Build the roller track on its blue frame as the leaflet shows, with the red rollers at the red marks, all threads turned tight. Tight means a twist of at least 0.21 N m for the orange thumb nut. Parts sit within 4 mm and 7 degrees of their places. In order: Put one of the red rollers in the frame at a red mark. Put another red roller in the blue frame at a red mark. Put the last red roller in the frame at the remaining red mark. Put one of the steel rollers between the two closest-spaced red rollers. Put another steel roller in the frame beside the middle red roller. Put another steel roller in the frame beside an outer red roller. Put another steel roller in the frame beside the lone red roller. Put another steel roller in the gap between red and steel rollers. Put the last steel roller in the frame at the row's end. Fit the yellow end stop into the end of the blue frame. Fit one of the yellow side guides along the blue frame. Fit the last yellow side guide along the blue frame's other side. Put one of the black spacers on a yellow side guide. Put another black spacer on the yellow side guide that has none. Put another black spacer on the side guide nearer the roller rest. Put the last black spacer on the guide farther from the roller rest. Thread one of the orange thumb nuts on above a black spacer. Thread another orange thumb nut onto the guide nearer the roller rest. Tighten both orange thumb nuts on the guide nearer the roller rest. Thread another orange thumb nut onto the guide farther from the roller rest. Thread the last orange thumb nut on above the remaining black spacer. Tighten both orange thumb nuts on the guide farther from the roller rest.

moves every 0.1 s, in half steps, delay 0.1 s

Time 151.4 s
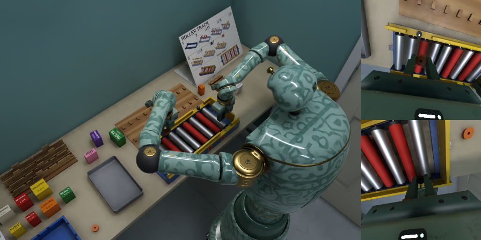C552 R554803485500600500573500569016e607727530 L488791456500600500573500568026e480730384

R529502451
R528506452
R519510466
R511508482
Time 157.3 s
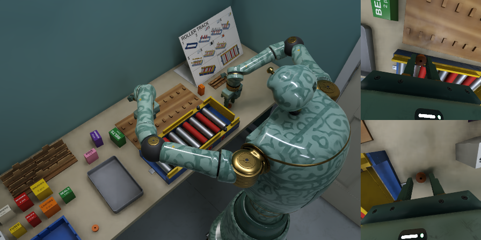C552 R570822525500600500572500569042e634734539 L468796469500600500573500569026e482735398

R502514499
R502504499
hold
hold
R500500500501500502460
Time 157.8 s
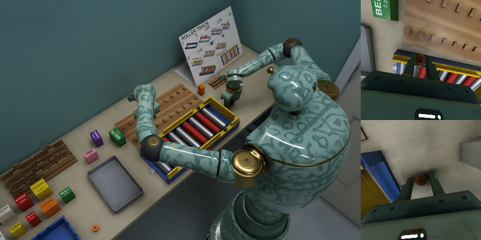C552 R571825524500600500572500569042e633737539 L468796469500600500573500569026e482735398

R500500500501500502460
R502498499500500500469
hold
R500484500
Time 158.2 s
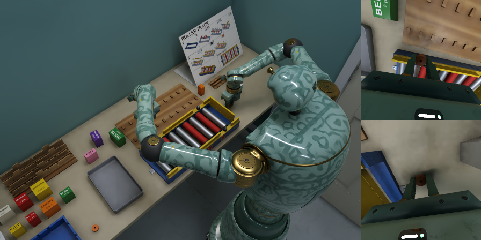C552 R571825524500600500573500569026e633737539 L468796469500600500573500569026e482735398

R500458500
R502434499
R501414497
R491408496
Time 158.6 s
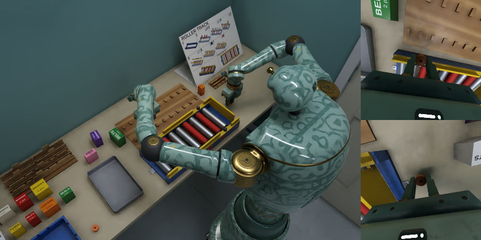C552 R571817525500600500572500569026e635732539 L468796469500600500573500569026e482735398

R474412494
R449434492
R423462491
R408484488
